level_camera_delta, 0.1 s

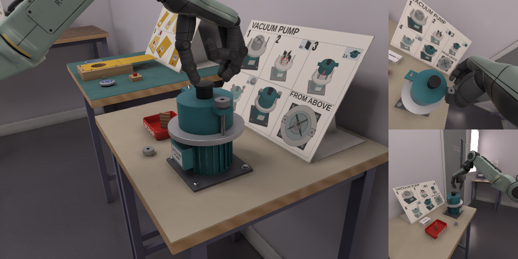R 19 167 585, 1 100 0, 95 -1 33, 40, tips 19 27 149, 31 86 150, 8 85 150, -13 48 80. Base. Camera 405, -3 44 90, 100 6 0

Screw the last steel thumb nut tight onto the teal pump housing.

R456498535500495501501t500500500i500500500m500500500r500500500 B500500500
